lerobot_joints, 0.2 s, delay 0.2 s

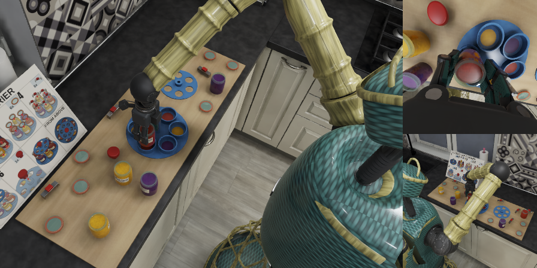R joints 131 13 43 110 -55 -50 62, 655 25 1020, 1 0 -100, 9 -100 0, 54. Torso joints 678. Base. Camera 233 544 2036, 22 -51 -83, -84 -54 11
{"j1.pos": 131.0, "j2.pos": 12.9, "j3.pos": 43.5, "j4.pos": 110.1, "j5.pos": -55.1, "j6.pos": -50.3, "j7.pos": 61.8, "grip.pos": 48, "t1.pos": 677.6, "forward.pos": 0.0, "left.pos": 0.0, "turn_left.pos": 0.0}

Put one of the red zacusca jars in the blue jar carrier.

{"j1.pos": 129.8, "j2.pos": 11.6, "j3.pos": 42.1, "j4.pos": 110.2, "j5.pos": -56.1, "j6.pos": -47.9, "j7.pos": 62.7, "grip.pos": 40, "t1.pos": 677.7, "forward.pos": 0.0, "left.pos": 0.0, "turn_left.pos": 0.0}
